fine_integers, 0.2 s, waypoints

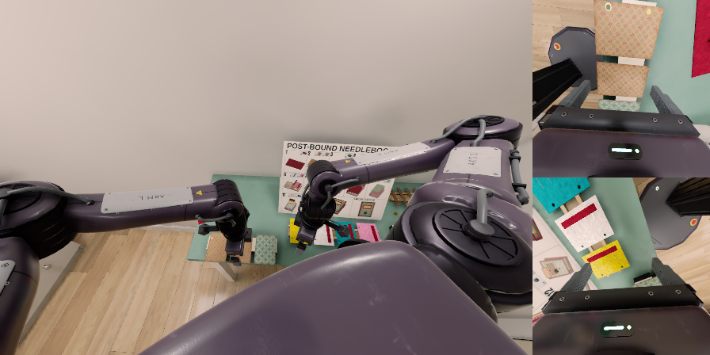R 253 -259 883, 0 0 -100, -60 80 0, 110. L 335 -54 861, 0 0 -100, 85 -52 0, 110. Base. Head -29 52. Camera 121 -39 1485, 54 -29 -79, -48 -88 0
25254,-25896,88300,-10004,29774,23,11000,33516,-5439,86063,-27378,-15407,-42,11000,0,0,0,-4979,9013

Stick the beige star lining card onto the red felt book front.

25287,-25900,88295,-10007,29779,10,11000,33582,-5388,84196,-27423,-15380,1,11000,-2,-2,0,-4959,9007
